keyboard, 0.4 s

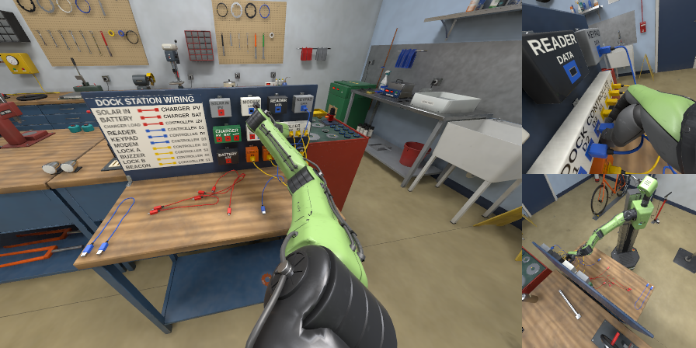R 74 327 776, -10 68 73, 99 0 13, 1, tips 13 37 124, 15 61 125, 7 45 63, -10 44 56. Base. Head -60 36. Camera 546, 0 58 82, 100 0 0

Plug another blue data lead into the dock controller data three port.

> a1 r1 w2 i1 x1 thumb -2 0 0 index 0 1 1
